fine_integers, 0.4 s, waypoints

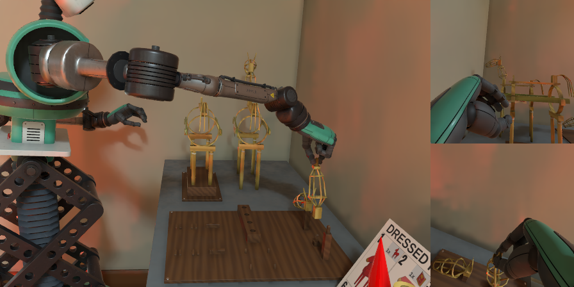R 679 -404 229, 21 20 -96, 92 -37 13, 0, tips 15 37 124, 16 54 126, 7 45 63, -10 42 57, -21 39 53. L 337 238 220, 60 -73 -33, -65 -20 -74, 13, tips 15 -33 124, 21 -61 125, 4 -61 125, -12 -62 122, -28 -63 109. Base. Camera 42 -1172 524, 39 88 -26, 92 -39 4
67908,-40428,22940,-25204,-17431,-4503,0,1504,3671,12407,1627,5361,12584,676,4495,6290,-964,4179,5705,-2075,3936,5290,33672,23757,22045,-16110,19826,-18098,1328,1530,-3277,12419,2095,-6098,12537,409,-6112,12514,-1246,-6161,12180,-2773,-6341,10929,0,0,0

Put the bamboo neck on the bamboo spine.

65488,-28618,31018,-25161,-17392,-4460,0,1604,4841,12058,1823,4200,12168,676,4498,6281,-979,4202,5664,-2063,4002,5244,33658,23776,22075,-16130,19789,-18095,1342,1540,-3246,12427,2093,-6104,12536,410,-6089,12441,-1245,-6090,12180,-2768,-6337,10931,-3,5,1
